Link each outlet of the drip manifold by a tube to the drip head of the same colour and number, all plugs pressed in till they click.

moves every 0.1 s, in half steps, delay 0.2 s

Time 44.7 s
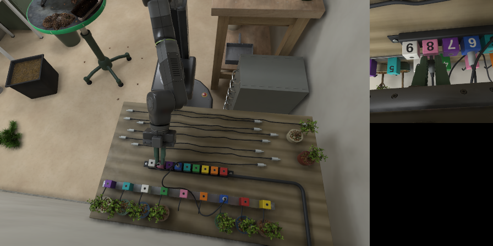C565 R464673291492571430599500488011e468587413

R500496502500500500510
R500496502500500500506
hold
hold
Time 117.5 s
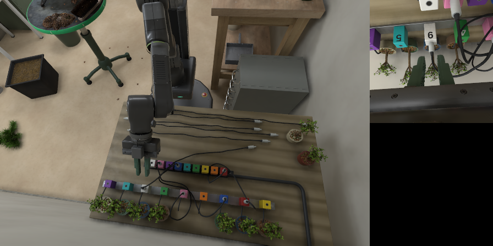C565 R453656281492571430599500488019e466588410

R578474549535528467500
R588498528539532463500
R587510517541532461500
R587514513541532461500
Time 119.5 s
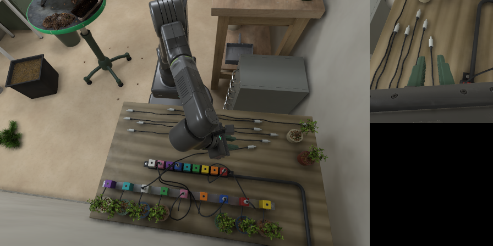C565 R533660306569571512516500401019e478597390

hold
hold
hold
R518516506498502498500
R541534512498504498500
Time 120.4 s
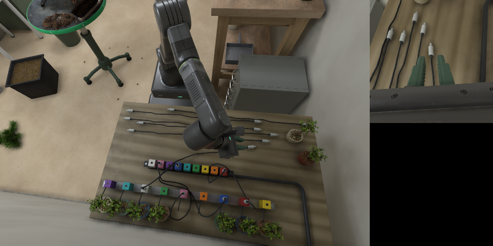C565 R544670308570571509512500401019e481598390

R520544506
R506530503
R500514502
hold
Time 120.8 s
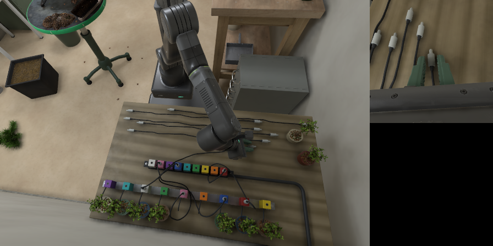C565 R552682309570571508511500401019e486600387

hold
R498500502500500500481
hold
hold
hold
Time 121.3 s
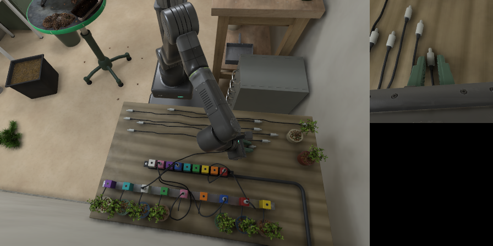C565 R552683309571570507511500401019e487601386

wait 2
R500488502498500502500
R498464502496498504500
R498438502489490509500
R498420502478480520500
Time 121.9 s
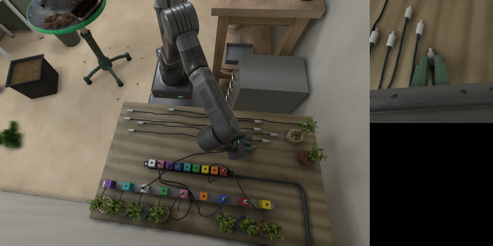C565 R552683309570571507511500401011e487601387

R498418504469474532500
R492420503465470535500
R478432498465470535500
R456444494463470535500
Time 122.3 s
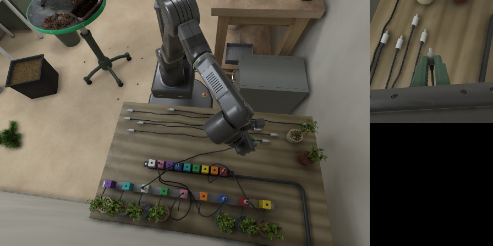C565 R551670309562579505521490403011e487597393

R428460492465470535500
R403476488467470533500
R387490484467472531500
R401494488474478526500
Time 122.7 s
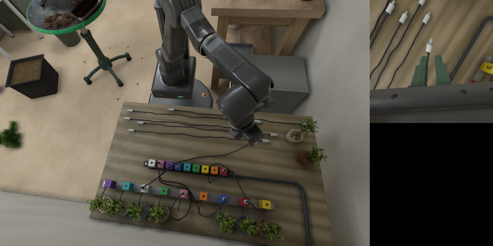C565 R542655308535593492551474418006e488594400

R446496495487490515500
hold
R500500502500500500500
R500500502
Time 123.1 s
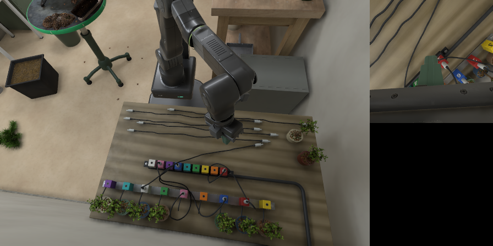C565 R524654306520596479568471432000e482591405

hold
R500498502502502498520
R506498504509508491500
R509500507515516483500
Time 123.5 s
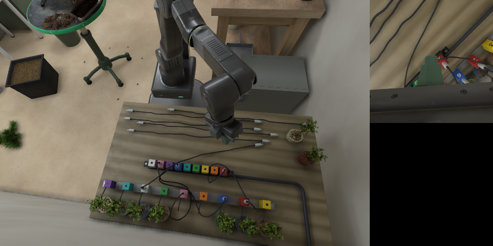C565 R524654306520596479568471432000e482591405

R515500511524526474500
R521500514531532467500
R523502514533536463500
R525502512535536461500
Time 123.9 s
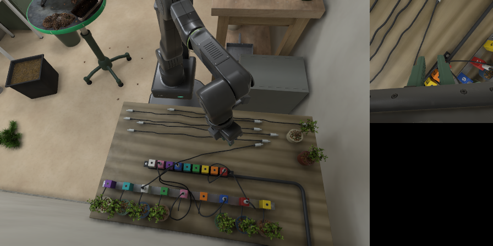C565 R526654306527595485559472424020e482592403

R525500514535536463500
R525504512533534465500
R529510514531532467500
R529516511527528470500
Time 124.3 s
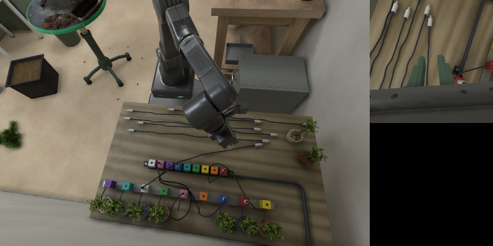C565 R532655309553585499525483405020e479593400

R527524508516518481500
R522526506507508491500
R512516503
hold
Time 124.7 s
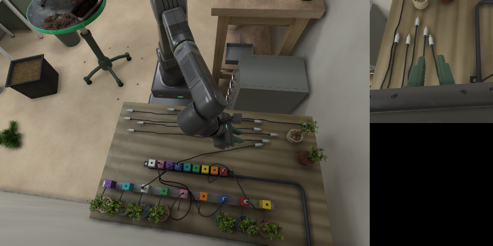C565 R538659311570572501503499400020e478593399

hold
hold
hold
R520514504500496500500
R544534504500492500500
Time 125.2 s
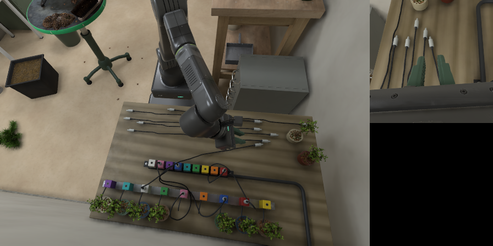C565 R540661311571570502502500400020e478593398

R566556502500488502500
R574566502500486502500
R564568505
R544558506
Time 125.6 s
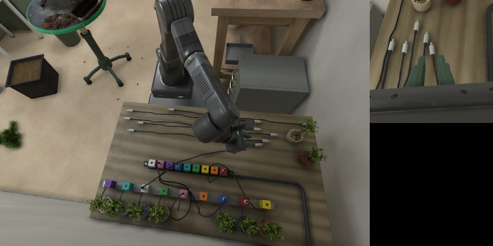C565 R551670311570571507509500400020e483596394

R520542506
R506530503
R500514502
hold
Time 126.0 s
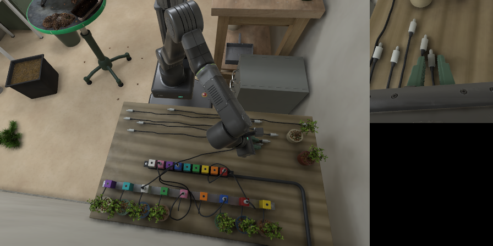C565 R559682312570571508512500401020e490601388

R498506502500498500500
hold
hold
R498504502500500500480
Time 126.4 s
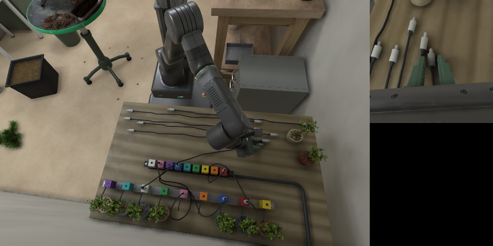C565 R559683312570571509512500401020e490601387

hold
hold
R498504502498500502500
hold
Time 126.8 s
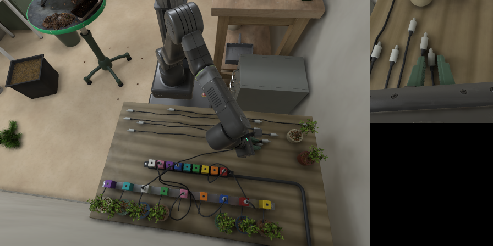C565 R559683312571570509512501401014e490601387

hold
hold
R500486498498500502500
R500462498496498506500
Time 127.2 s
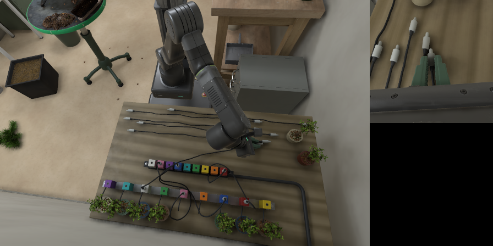C565 R559683312570570509513500401011e490601387

R500434502485488515500
R498416504474478526500
R494414503465470533500
R486420499463468537500
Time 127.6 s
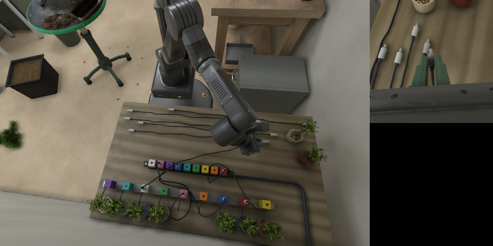C565 R559673311564577507519494402011e490600390

R464432495463468537500
R438448493463468537500
R409466488465470533500
R389482487467472531500
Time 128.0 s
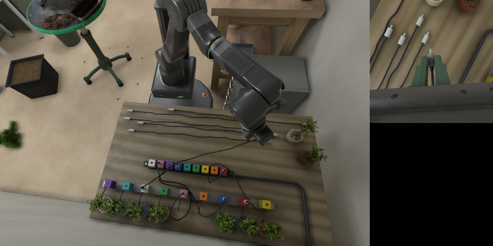C565 R554657311540592497545477414011e492597397

R377492484469474530500
R377496484471476530500
R375498483471476530500
R375496483472476528500
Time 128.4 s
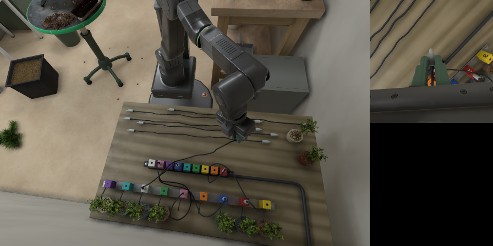C565 R530654307520596480568472432011e485592404

R375496483472476528500
R375496481471476530500
R377498482471476530500
R377498484472476528500
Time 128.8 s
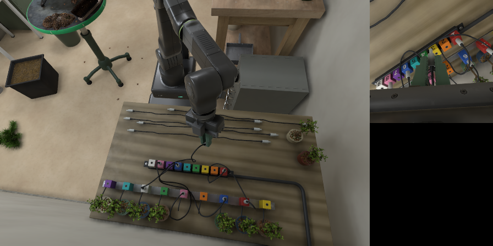C565 R507653304507593465583475450011e477588413

R375496483472476528500
R375496483470476528500
R379502482472476528500
R385510478474478526500
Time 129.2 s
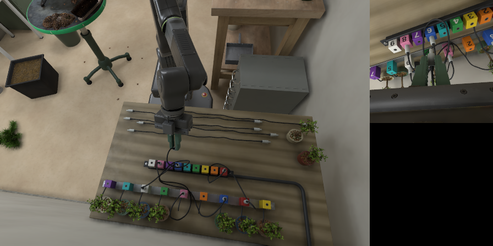C565 R480652300496584446595486471011e469585421

R418532477480486518500
R458558476489494509500
R485562483
R495548492
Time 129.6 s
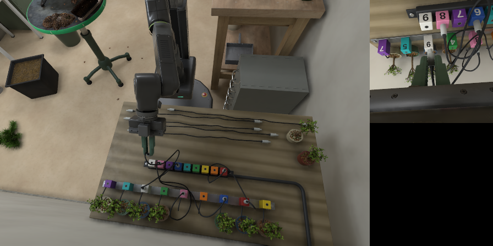C565 R456657295492571430599500488011e465585423

R500526500
hold
hold
hold
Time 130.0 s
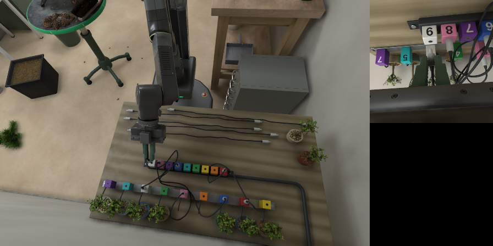C565 R455666293491571430599500488011e466586418

R500510500
R498522500
R498522500
R500512502
R500508502
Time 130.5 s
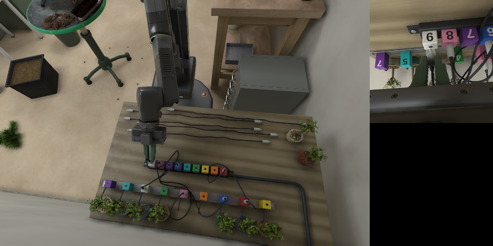C565 R455669293491571430599500488011e466586416

R500510500
hold
hold
R500514500
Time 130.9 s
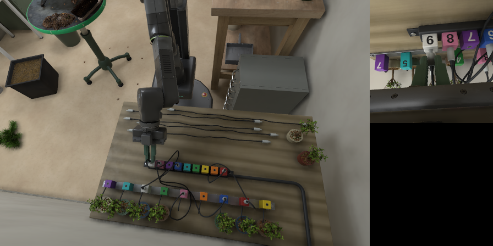C565 R455670293491570429599500488011e466586415

R500520500
R500528500
R500534498
R498540498
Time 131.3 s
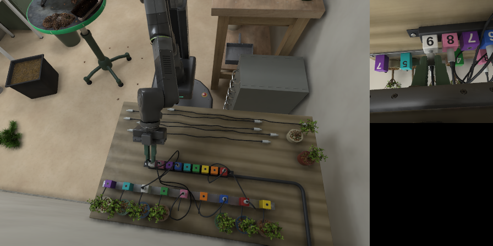C565 R455670293491569428599500488011e466586415

R498546498
R498548498
R498540498
hold
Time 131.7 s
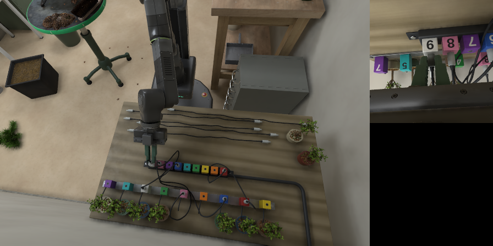C565 R455672293492568427599500489011e466587414

R498538498
R498526500
R498512500
R500502500
R500492502
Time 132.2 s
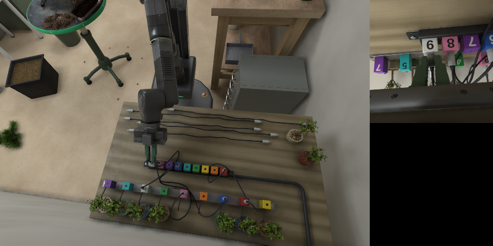C565 R455672293492568427599500489011e466587414

R500490500
hold
hold
R500494500498500500510
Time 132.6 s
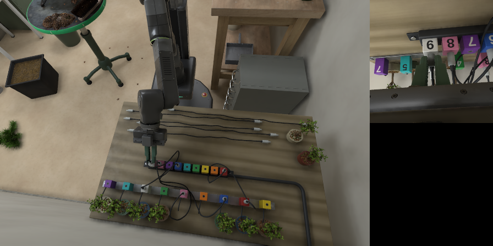C565 R455672293492571430599500488011e466587414

R498496500496500500509
R498500500
hold
hold
R500494504
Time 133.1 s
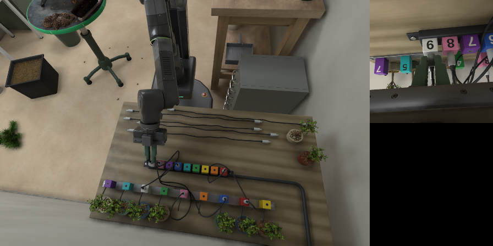C565 R455672293492571430599500488011e466587414

R500478518
R505458539500500500500
R513426565500502498500
R523418582504506494500
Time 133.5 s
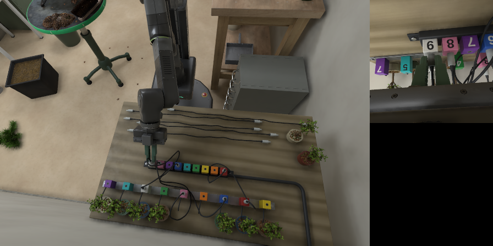C565 R455671294492571430599500488017e466586416

R546438568515516483500
R572456552527526470500
R587476534531534463500
R591494518533536461500
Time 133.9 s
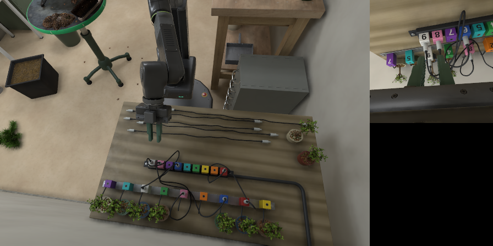C565 R463655309493576436598492480020e464583434

R591504510533536461500
R592504508534536459500
R592504508534536459500
R592504506534534459500
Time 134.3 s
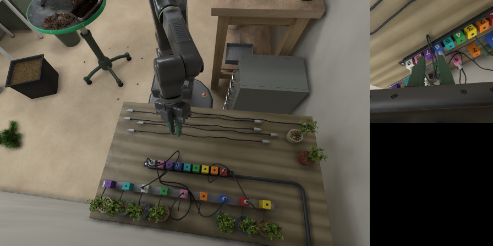C565 R483653313503590456583474451020e466584430

R592504508534534459500
R592502508534536459500
R590502508534536459500
R590504508534536459500
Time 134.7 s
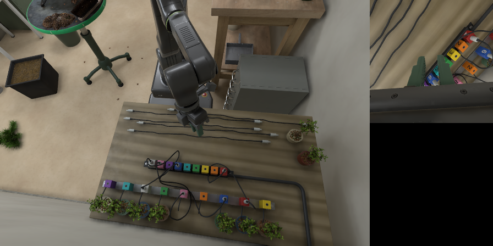C565 R502654315522594476557467425020e471585420

R590504508534536459500
R590502508534536459500
R590502508534536459500
R590504508531536461500
